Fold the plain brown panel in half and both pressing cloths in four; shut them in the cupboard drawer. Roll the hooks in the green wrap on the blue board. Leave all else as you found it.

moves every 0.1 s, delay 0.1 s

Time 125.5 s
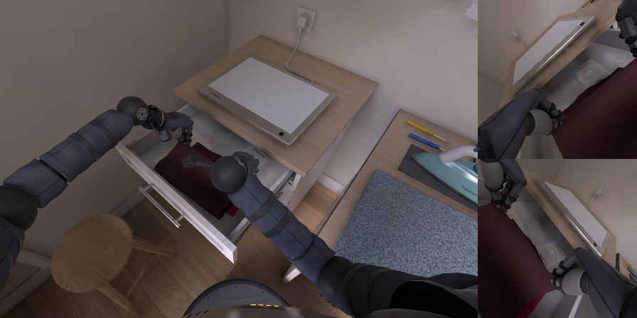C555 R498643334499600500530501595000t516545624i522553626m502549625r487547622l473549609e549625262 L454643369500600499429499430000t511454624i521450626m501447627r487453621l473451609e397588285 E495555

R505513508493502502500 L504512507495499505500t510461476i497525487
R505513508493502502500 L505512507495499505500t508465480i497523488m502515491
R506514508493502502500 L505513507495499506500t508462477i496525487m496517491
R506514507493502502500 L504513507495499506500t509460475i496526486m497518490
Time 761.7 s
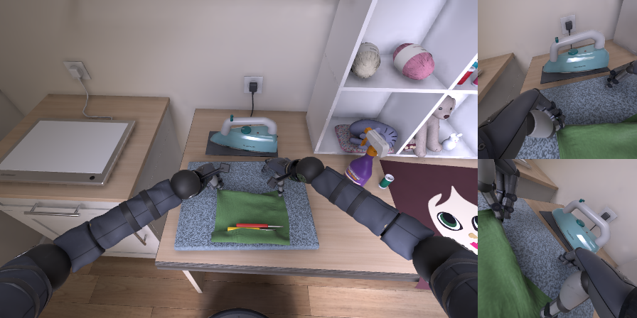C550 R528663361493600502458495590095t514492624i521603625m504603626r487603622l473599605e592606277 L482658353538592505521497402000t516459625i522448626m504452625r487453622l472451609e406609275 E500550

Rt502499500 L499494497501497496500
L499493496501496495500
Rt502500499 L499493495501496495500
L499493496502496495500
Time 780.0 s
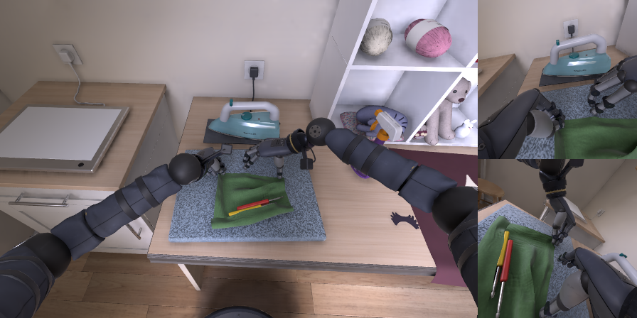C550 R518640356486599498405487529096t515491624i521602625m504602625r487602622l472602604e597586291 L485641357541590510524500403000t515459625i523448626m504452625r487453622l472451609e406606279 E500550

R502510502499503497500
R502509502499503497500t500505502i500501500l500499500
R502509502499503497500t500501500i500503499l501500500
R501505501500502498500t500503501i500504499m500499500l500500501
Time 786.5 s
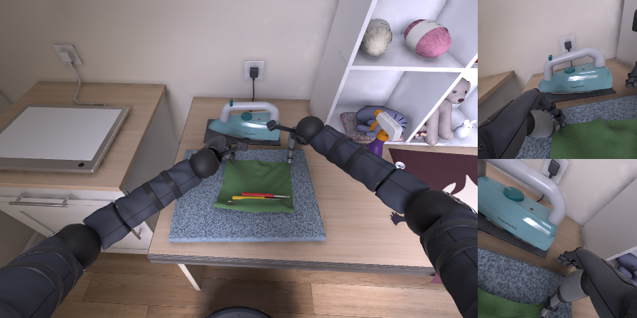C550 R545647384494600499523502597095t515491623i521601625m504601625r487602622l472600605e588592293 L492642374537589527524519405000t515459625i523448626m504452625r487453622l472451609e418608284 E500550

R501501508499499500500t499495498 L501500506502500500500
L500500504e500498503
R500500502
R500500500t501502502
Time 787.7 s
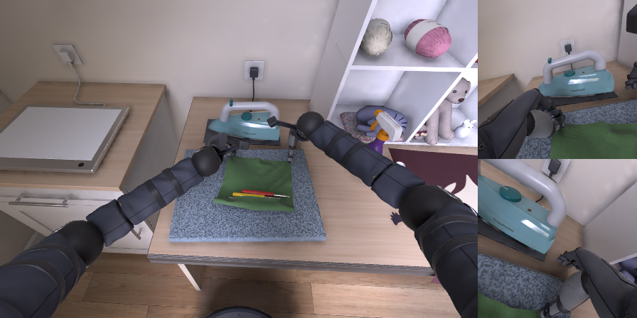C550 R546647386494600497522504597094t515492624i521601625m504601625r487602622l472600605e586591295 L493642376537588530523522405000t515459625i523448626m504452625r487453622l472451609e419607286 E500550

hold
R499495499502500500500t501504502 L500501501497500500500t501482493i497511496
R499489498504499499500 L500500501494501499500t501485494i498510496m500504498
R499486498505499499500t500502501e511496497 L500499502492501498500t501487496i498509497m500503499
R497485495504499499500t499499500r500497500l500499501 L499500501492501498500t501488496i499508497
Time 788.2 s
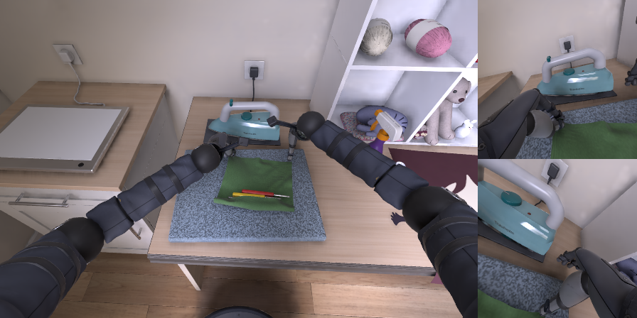C550 R546644386495600500522501598091t516495625i521601625m504601625r487602622l472600605e587591294 L493642376538589524523517404000t515459625i522449626m504452625r487453622l472451609e419606286 E500550

R488487485502499500500t499503501i500497501m500499500r500498500l499500500 L499500501492501498500t501489497
R479490473500498501500t499500499i500497500m500497500r500498500l500499500 L499500501492502499500t501490497i499506498m500502499
R473490468499498502500t499500500i500499500m500499500r500499500 L499499501492502499500
R473490467499498502500t500501500i500499500m500499500r500497500l500498501 L499499501492502498500
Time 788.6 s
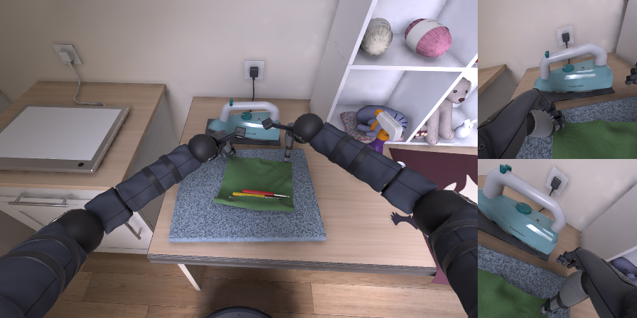C550 R539639378494600503520498598087t515497625i521598626m504599625r487599622l472598605e591591292 L492642376540591513521504402000t514459625i521449626m504452626r487453622l472451609e419603290 E500550

R473490468t500499500i500501500l500499501 L500499501492502498500t501491497
R473491468499498501500t500503500i500498500m500498500r500497500l500498501 L500499501492502498500
R472491468499498501500t500499499m500497500r500498500l500501499e498503499 L500499501492502499500
R473491468499498501500t500501499i500497499m500495500r500496500l500498501 L499499501492501499500t501492497i500506498
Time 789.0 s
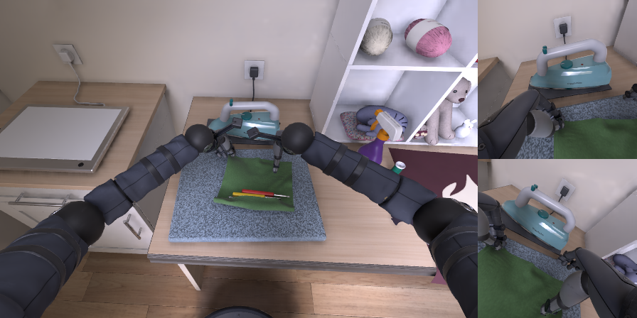C550 R528635364492600502517499599085t515497625i521597626m504598625r487596622l472596606e592594290 L492642376543590501518492402000t514459625i521449626m503452625r487453622l472451609e420600292 E500550

R474497471498498501500t500502499i500497499m500495500l500497501 L500499501494501499500
R476504473t500504500i500496500m500495500r500496500l500495502 L500500501496501499500
R477507475498499501500t500505500i500495500m500496500l500499501 L500500500498502500500
R477507476498499501500t500503500i500497500m500499500r500496500l500497502 L500500500498501500500
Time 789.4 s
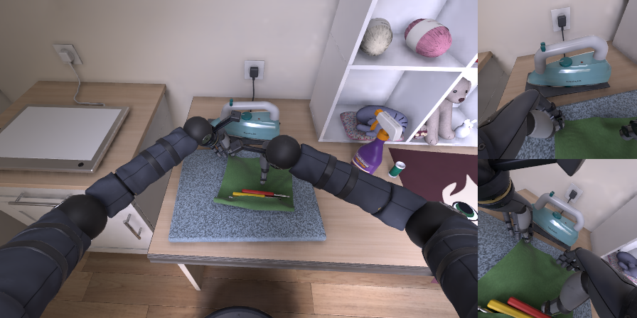C550 R517634352491600500515501599077t515500624i521593625m504592625r487592622l472593607e589596289 L492641376544589493516484403000t515459625i522449626m503452625r487453622l472451609e421598295 E500550

R476507475498498501500t500506500i500496500m500499500 L500500500498501500500
R476507475498498501500i500495500m500495500r500496500l500496502 L500500500498501499500
R477507475498499501500t500505500i500496500l500498501e487507499 L499500500498501499500
R478508477497499501500t500504500i500495500m500495500r500496500l500496500 L499500500498501500500
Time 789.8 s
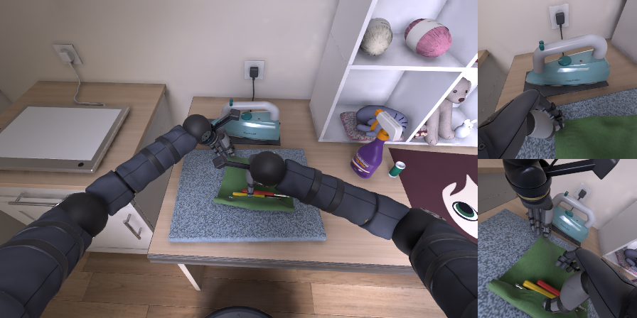C550 R506637341490599498513504599067t515506624i521587625m504589625r488587622l473589609e584601288 L492641376544589489515481403000t515459625i522449626m503452625r487453622l472451609e422597296 E500550

R486507487495499501500t501500500i500499500m499500500l500496500 L500500500498501500500
R496508497492500501500t500505500i500497500m500499500r500495500l500496500
R500509502491500501500t500503500i500497500m500497500r500497500l499504499
R500509502491500501500t500504500i500496500m500495500r500497500l499504498
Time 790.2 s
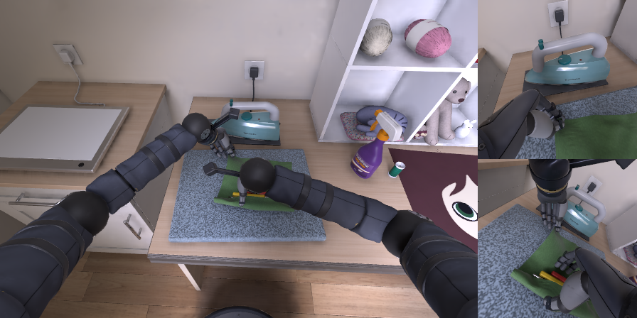C550 R502641336488599489512513598060t515510624i521584625m504586625r488583622l474581611e580603288 L492642376545589487514479403000t515459625i522449626m503452625r487453622l472451609e422597296 E500550

R500505501494500501500t500501500i500499500m500499500r500499500l499501498
Rt500506500i500497500m500499500
Rt500501500i500499500m500498500l499504499
Rt500503500i500497500l499501499
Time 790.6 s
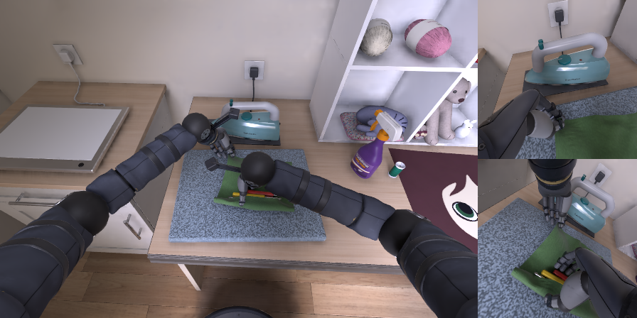C550 R502643337487597482512520597052t515514624i521580625m504583625r488581622l473583610e579603289 L492642376545589487514479403000t515459625i522449626m503452625r487453622l472451609e422597296 E500550

Rt500499500i500501500
Rt500499500
Rt500501500i500499500m500497500r500497500l500499500
R501501501t500504500i500497500m500499500l500498500
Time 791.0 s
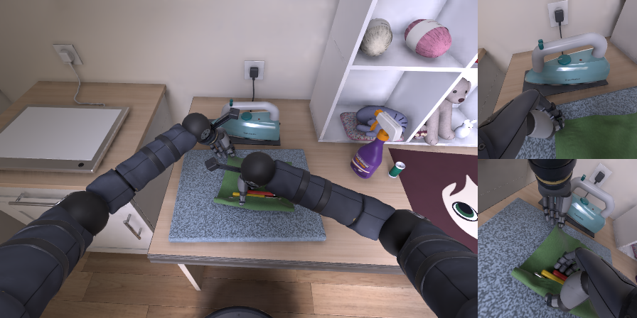C550 R502643337487598482512520597051t515514624i521580625m504581625r488581622l472583609e579603289 L492642376545589487514479403000t515459625i522449626m503452625r487453622l472451609e422597296 E500550

R501502502498500500500t500501500i500498500m500498500r500498500
R500502503t500502500i500499500r500497500l500496500
R500501503498500500500t500504500i500498500m500497500r500496500l500496500
R500501502500500500500t499500500i500499500m500499500r500497500
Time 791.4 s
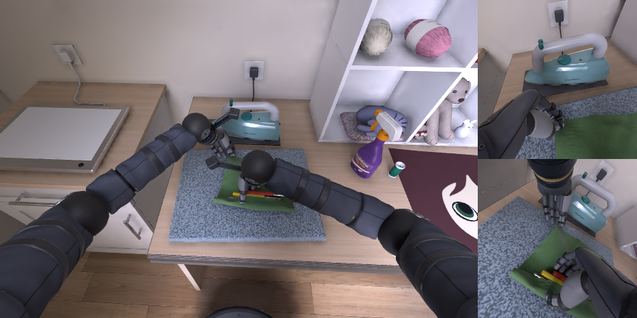C550 R502644337487597480512522597046t515516625i521578625m504578625r488577622l472580609e578603289 L492642376544589487514479403000t515459625i522449626m503452625r487453622l472451609e422597296 E500550

R500501500504500500500t500504500i500497500m500498500r500497500l500497500
R500501499506500500500t500501500i500498500m500498500
R500502499506500499500t500503500m500499500r500496500l500496500
Rt500501500i500498500m500498500r500499500l500498500
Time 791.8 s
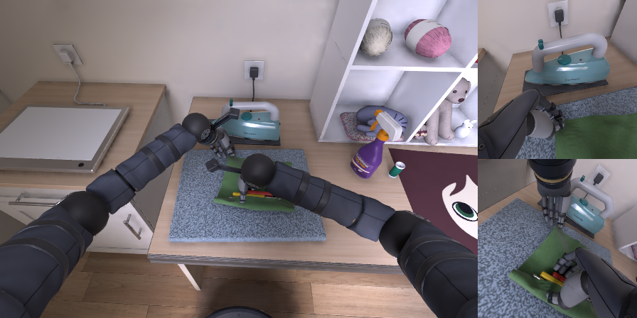C550 R502644338487598485512516598041t515519625i521575625m504576625r488574622l472576609e579603288 L492642376544589487514479403000t515459625i522449626m503452625r487453622l472451609e422597296 E500550

R500501501t500503500m500499500r500497500l500496500
R501502502499500500500t500506499i500497500m500498500r500497500
R501502502l500497500
R500502502498500500500t500507499i500498500m500498500r500497500
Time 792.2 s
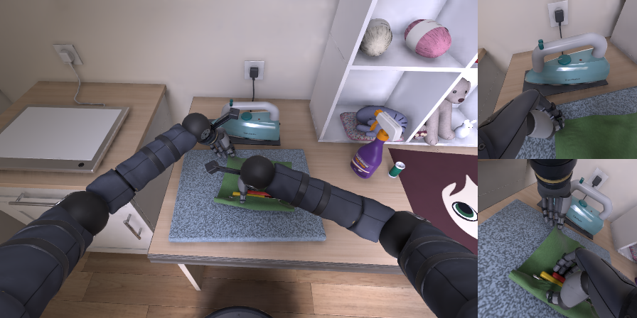C550 R502644338488598486512515598038t515520624i521573625m504574625r488571622l472572609e579603288 L492642376545589487514479403000t515459625i522449626m503452625r487453622l472451609e422597296 E500550

R500502502i500498500r500499500l500498500
R500501502499500500500t500505500i500498500m500498500r500498499
R500501501499500501500i500498500l500498500
R500502501498500501500t500503500i500497500m500498500l500498500
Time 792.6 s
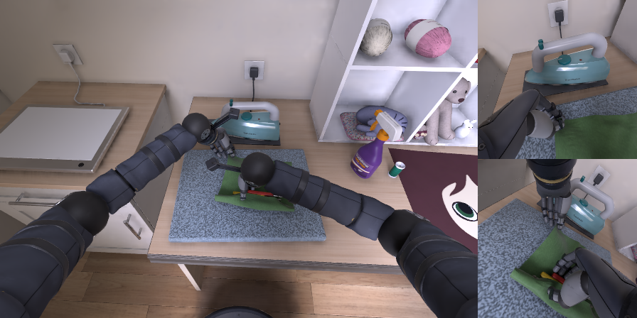C550 R502644339488598484512517598030t515526624i521571625m504572625r488569621l472570609e578603289 L492642376544589487514479403000t515459625i522449626m503452625r487453622l472451609e422597296 E500550

R501502502t500503500m500498500l500498500
R501502502499500499500t500503499i500497499m500497499r500500501l500498500
R500502501499500500500t500503499i500497499l500498500
R500501500499500500500m500498500l500498500
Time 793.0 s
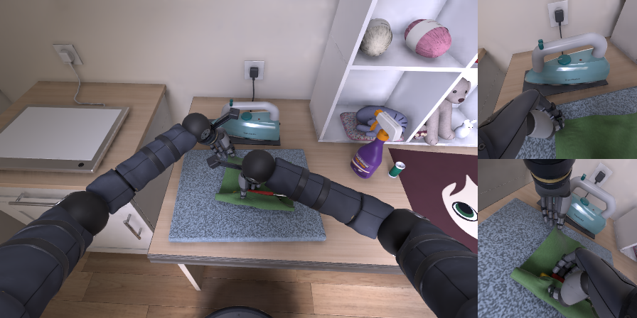C550 R502644340487598482512519597024t515529623i521568625m504569625r488569622l472567609e578603289 L492642376544589487514479403000t515459625i522449626m503452625r487453622l472451609e422597296 E500550

Ri500498500r500498499
Rt500501500r500498499
hold
Rl500499500
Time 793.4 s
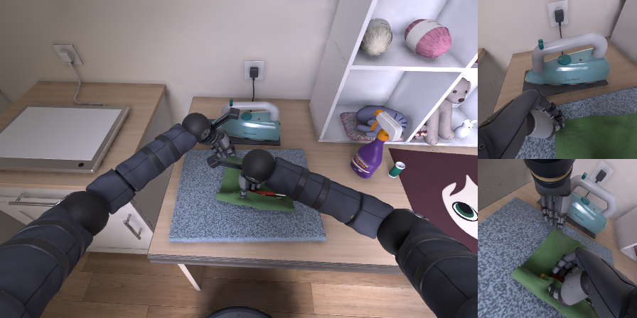C550 R502644340487597481512520597022t515530623i521567625m504568625r488567621l472566609e578603289 L492642376544589487514479403000t515459625i522449626m503452625r487453622l472451609e422597296 E500550

R500499501498500500500i500498500m500499500
R500498502495500501500t500502500
R500497503494500501500t500501501i500499500r500501500l500501500
R501497503494500501500t500496501i500502500m500501500r500502500l500504500
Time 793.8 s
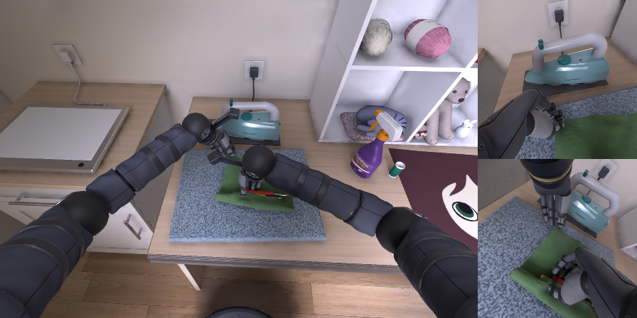C550 R502644340486596477512525596019t515531623i521565625m504567625r488567621l472565609e577602290 L492642376544589487514479403000t515459625i522449626m503452625r487453622l472451609e422597296 E500550

R504497500496500500500t500493501i500504500m500503500r500503500l500507500
R509498497499500500500i500503500m500501500r500501500l500505500
R512499495502500500500t500493500i500505500m500504500r500504500l500506500
R512500495t500497500i500502500m500502500r500502500l500503500e515498496
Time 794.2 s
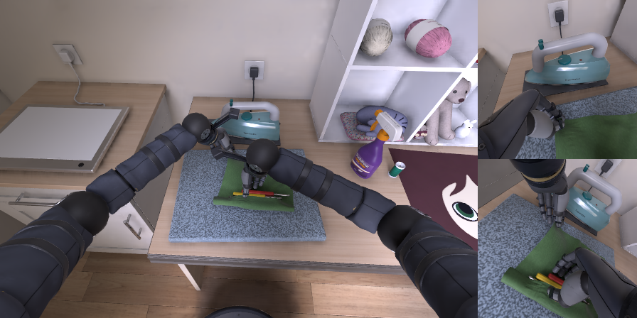C550 R505643340486595473512529595028t515525624i521569625m504569625r488569621l473571609e578601290 L492642376545589487514479403000t515459625i522449626m503452625r487453622l472451609e422597296 E500550

R512500495502500499500t500494500i500505500m500505500r500506500l500505500
R512499496502500499500t500497500i500502500m500502500r500502500l500502500
R512500495502500500500t500496500i500504500m500504500r500504500l500504500
R512501496502500500500l500502500
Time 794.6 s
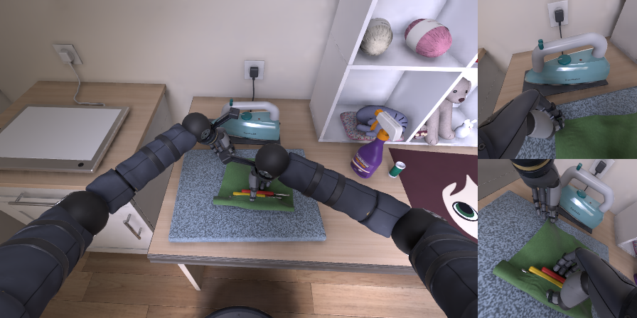C550 R510643338487596476512525596038t515520624i521573625m504573625r488574621l473576609e584601288 L492642376545589487514479403000t515459625i522449626m503452625r487453622l472451609e422597296 E500550

R512501496502500500500t500497500i500503500m500503500r500503500l500503500
R512501496i500502500m500502500l500502500
R511501496501500500500t500498500
R511501496502500500500t500500501i500499500m500499500r500499500l500499500
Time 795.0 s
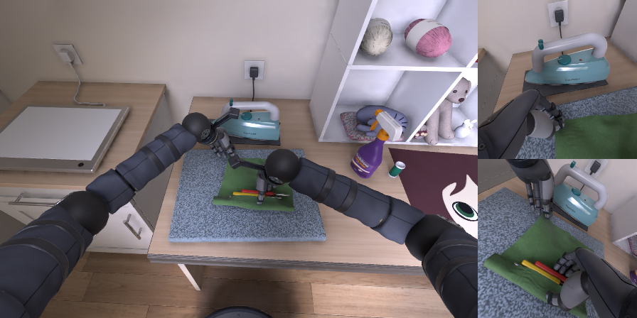C550 R515643336487597478512523597044t515517624i521577625m504577625r488577621l473579609e589601285 L492641376545589487514479403000t515459625i522449626m503452625r487453622l472451609e422597296 E500550

R508502498503500499500t500501500i500499500m500499500r500499500l500499500
R503502499505500499500t500502500i500498500m500498500r500498500l500498500
R500502499506500500500t500505499m500499500
R500502499506500500500t500502500m500499500
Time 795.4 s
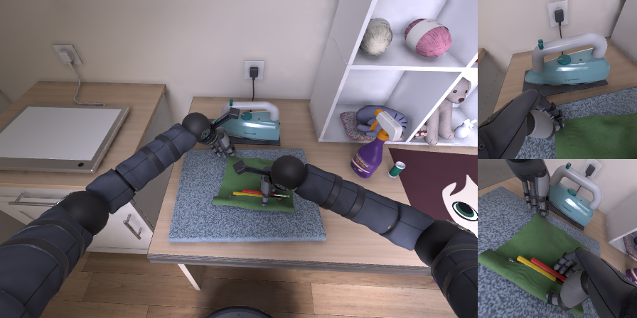C550 R517644336487598484512517598042t515518624i521575625m504576625r488576621l473578609e592601282 L492641376544589487514479403000t515459625i522449626m503452625r487453622l472451609e422597296 E500550

R500501500t500502500i500499500r500495500l500494500
Rt500501500m500499500r500499500l500499500
R500502502499500499500t500503500i500499500r500496500l500496500
R500502503498500499500t500501500i500499500m500499500r500499500l500499500
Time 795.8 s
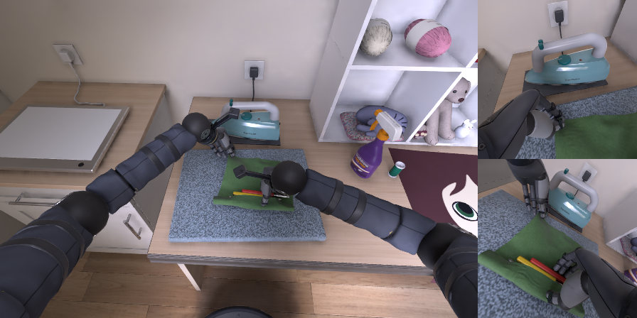C550 R517644336488598488512514598040t515519624i521574625m504574625r488573621l473575609e593602282 L492641376544589487514479403000t515459625i522449626m503452625r487453622l472451609e422597296 E500550

R500502503498500500500t500502500r500496500l500497500
Rt500506499i500498500m500499500l500498500
R501501502499500500500t500506500i500496500m500495500r500499500
R501501503i500496500r500499500l500498500
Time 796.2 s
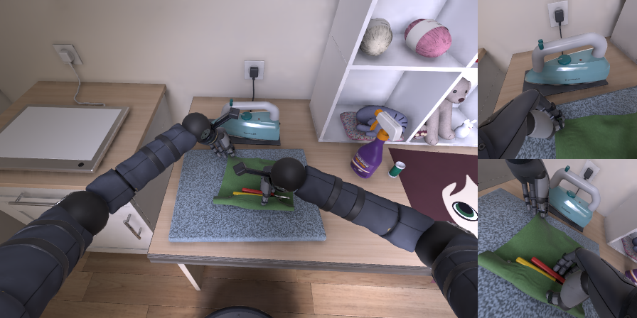C550 R517644337488598486512516598039t515519624i521573625m504573625r488570621l473572609e593601282 L492641376544589487514479403000t515459625i522449626m503452625r487453622l472451609e422597296 E500550

R500501503498500500500t500499500i500501500m500495500r500499500
R500502502t500505499i500498500m500499500r500496500l500496500
R500502502499500500500t500507499i500497500r500496500
R500501501499500500500
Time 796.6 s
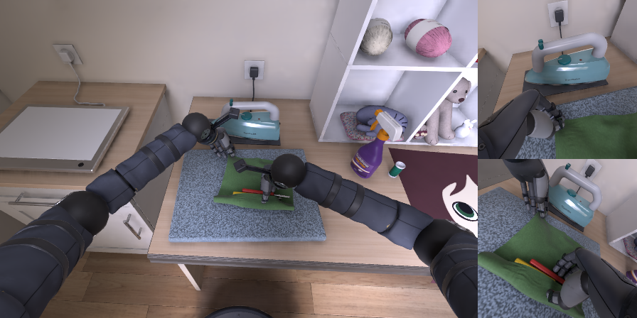C550 R518644337488598484512518598033t515521624i521570625m504569625r488567621l473569609e592601283 L492641376545589487514479403000t515459625i522449626m503452625r487453622l472451609e422597296 E500550

R500501502498500500500l500499500
Rt500505499i500497499m500498499r500498500l500498500
Rr500499500
R501501500m500498500
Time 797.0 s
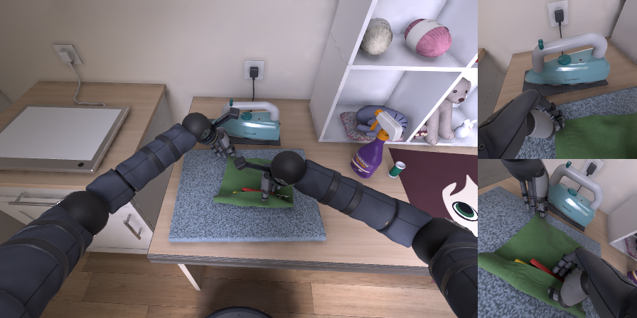C550 R518644338487597482512520597026t515527624i521567625m504568625r488565622l473566609e592601283 L492641376544589487514479403000t515459625i522449626m503452625r487453622l472451609e422597296 E500550

hold
hold
R500501500l500499500
Rt500503500i500498500
hold
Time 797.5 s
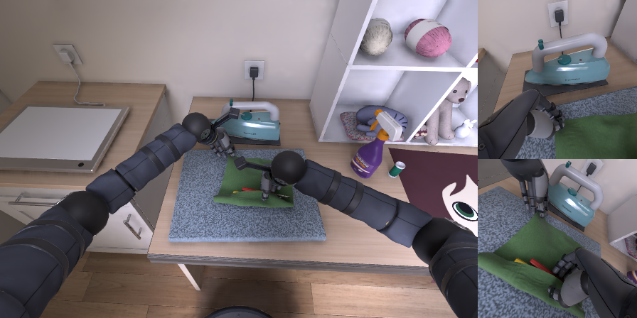C550 R518644338487597482512520597024t515528623i521567625m504567625r488565622l473566609e592601283 L492641376545589487514479403000t515459625i522449626m503452625r487453622l472451609e422597296 E500550

Rm500499500
Rt500504500i500498500l500499500
R500500500499500500500t500508498i500496499m500498499r500499500 Lt501488496i498507497m501503498
R500498501498500500500t500499500i500500501m500500501r500502500l500504500 Lt502483494i498510496m501504498
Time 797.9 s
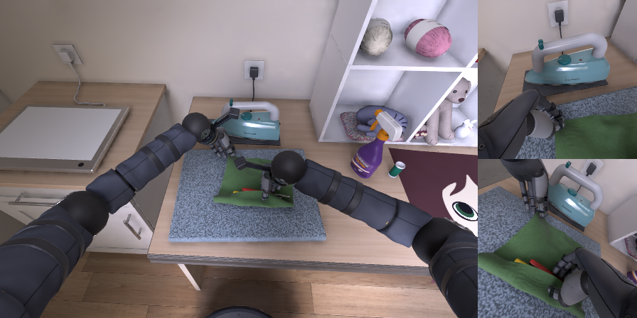C550 R518644338487597482512520597023t515528624i521567625m504567625r488565622l473565609e592601284 L492641376545589487514479403000t515459625i522449626m503452625r487453622l472451609e422597296 E500550

R500497502497500501500t500495501i500503501m500502501r500504500l500507500
R500495502
R502492504500501501500t500493501i500505500m500505500r500506500l500506500 L501500500
R506488509505501502500 L502501500500500499500
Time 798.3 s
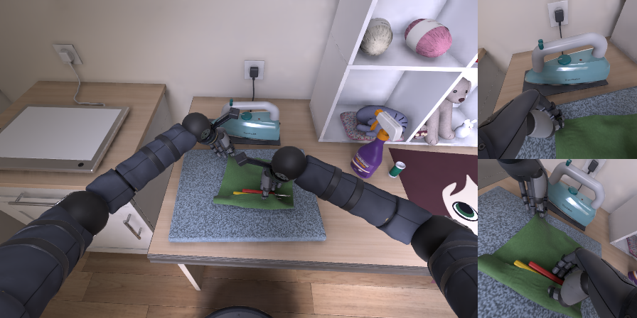C550 R518643338487597478512523597026t515526624i521568626m504568626r488568622l473570609e591600284 L492642376544589487514479403000t515458625i522449626m504451626r487453622l472451609e422597296 E500550

R510487513508501503500t500494500i500506500m500506500r500506500l500506500 L502501500
R511487513509500504500t500495500m500505500 L502502499501500498500
R510487513509501504500t500494500i500505500m500505500r500505500l500505500 L503501499
R509486514510501503500t500494500i500505500m500505500r500505500l500505500e513494495 L502502499500499499500
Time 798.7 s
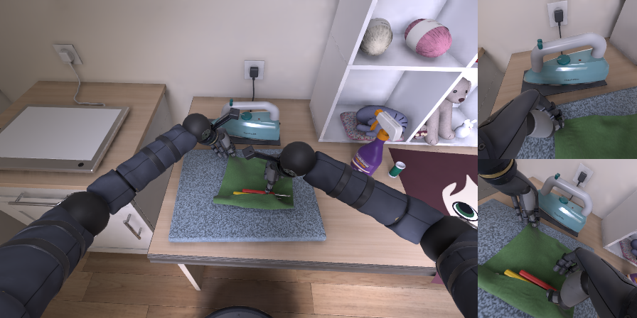C550 R521638344482598488512515598039t515520625i521574626m504574626r487575622l473577609e595598283 L493642376546588487513479403000t515458625i522449626m504451626r487453622l472451609e422597296 E500550

R508490515508501503500t500494500i500505500m500505500r500505500l500506500 L503501499500499499500
R506496518506500503500i500504500m500504500r500504500 L503501499500500499500
R504501520504500502500t500496500i500505500m500504500r500505500l500504500 L504501499500501499500
R503502522503500502500 L504501500500501499500
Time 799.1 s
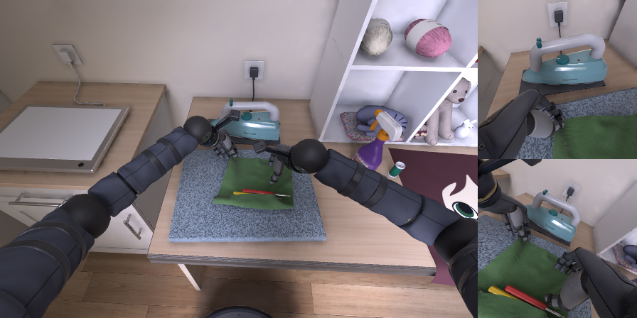C550 R524634351478598499512503599051t515513625i521580626m504580626r487581622l473583609e599597282 L494643376547587488514479403000t515458625i522449626m504451626r487453622l472451609e423598295 E500550

R502502522503500502500t500496500i500504500m500504500r500504500l500503500 L504500500500501499500e500497502
R503502521503500502500l500502500 L504500499
R503502520504500502500t500496500i500504500m500504500r500504500l500503500 L504500499500501500500
R503502520504500502500 L505500499500502500500
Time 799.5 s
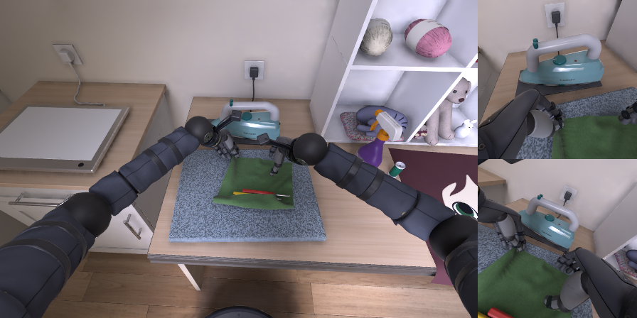C550 R526635360475597503512500599060t515509625i521585626m504585626r487585622l473587609e598596283 L496643376548587487512479403000t515458625i522449626m504451626r487453622l472451609e423598296 E500550

R503502516r500502500l500502500 L503500500
R502501508
R500500502 L500500499
hold
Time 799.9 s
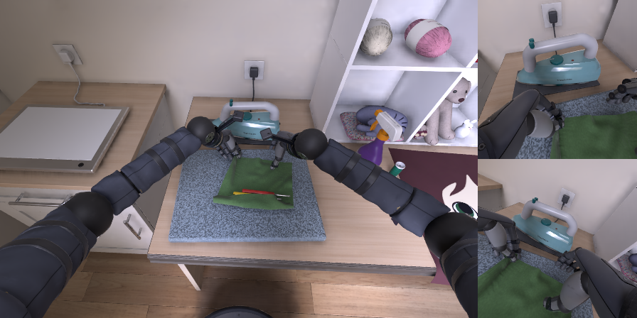C550 R527635367473596507512497599065t515507625i521587626m504587626r487588622l473589609e596596284 L498643375548587487510479403000t515458625i522449626m504451626r487453622l472451609e424598296 E500550

hold
hold
R504503501500500498500t500503500i500498500m500496500r500496500l499498500 L498499501501499500500
R509507503500500495500t500504500i500493500m500495500r500495500l499493500 L495498501503498500500
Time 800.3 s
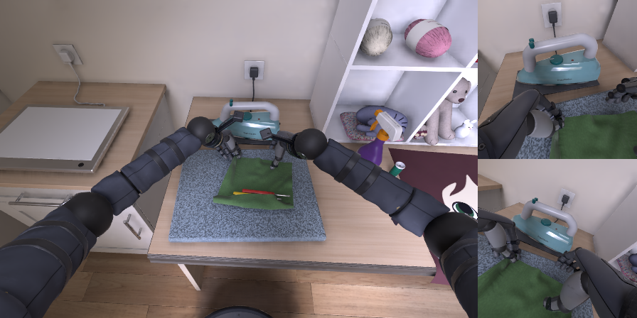C550 R527635367474596507512496599065t515507625i521587626m504587626r487588622l473588609e596597284 L498643375548587487510479403000t515458625i522449626m504451626r487453622l472451609e424598296 E500550

R511509504501501494500i500491500m500495500r500495500 L494498501503498501500
R510509503501501494500t500507500i500490500m500495500r500492500l500494499 L494499500503498501500
R510510503500500494500t500510500i500495500m500494500r500495500l500499499 L494498500503498501500
R510509504500500493500t500510500i500494500m500494500r500495500l500497500 L494498500503498501500
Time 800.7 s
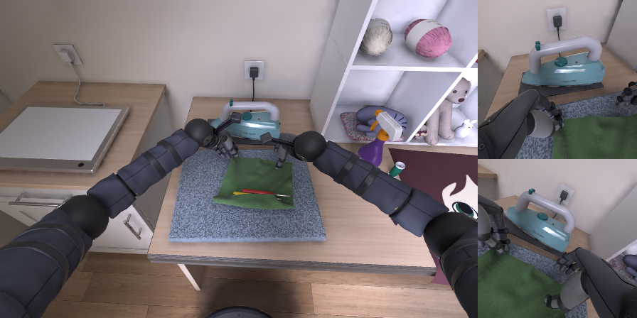C550 R531639368482598508513495599050t515513625i521577626m504580626r487580622l473580610e596597284 L495642376548588492514484402000t515458625i522449626m504451626r487453622l472451609e422598295 E500550

R505508502499500494500t500504500m500494500r500495500l500496500 L496498501503498501500
R501508500498500496500t500504500i500496500m500494500r500495500 L498499500502499501500
R499508499498500497500t500504499i500496499m500498499r500495500l500496500e496498505 L498500500502499501500
R499507499499500496500t500503499i500498499m500497499l500498500 L498500500502499502500
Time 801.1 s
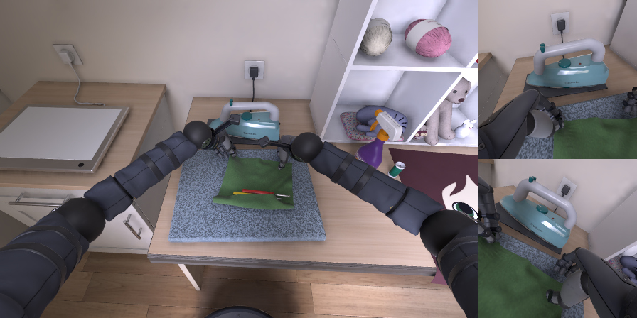C550 R534643369490599506512496599036t515521625i521572626m504572626r487574622l473576609e595597285 L493642376546589497516488402000t515458625i522449626m504451626r487453622l472451609e420599294 E500550

R499507500499500496500t500503499i500497499r500498500l500498500 L499500500502500502500
R499507500498500497500t500506499i500496500m500497500r500499500 L499499500502500501500
R500504500499500498500t500501500i500500501m500501500
Rt500505500i500498500m500499500r500494500l500494500
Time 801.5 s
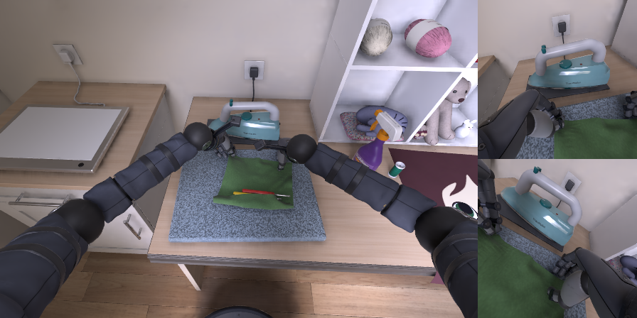C550 R533646369494600503512497599028t515526624i521568625m504570625r487571622l473573609e593596287 L493642376544590500517491402000t515458625i522449626m504451626r487453622l472451609e420600293 E500550

R500501500t500497501i500502500m500500501r500499500l500499500
Ri500502500m500499500r500501500 L500500500
Rt500495501
Rt499498501i500499500m500498500r500499500l500499500
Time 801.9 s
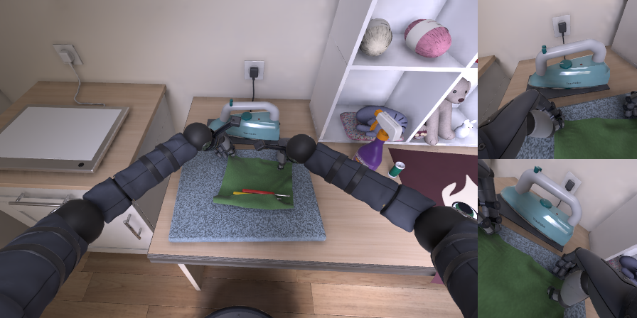C550 R534646369495600504512497599028t515526624i521570625m504570625r487570622l473572610e593596287 L493642376545590500517491402000t515458625i522449626m504451626r487453622l472451609e420600293 E500550

R499502498m500499500r500499500l500499500
R499502497t500501500r500494500l500494500
R500502497t500506499i500496500m500498500r500494500l500494500
R500502497t501500500i500499500m500499500r500496500l500496500
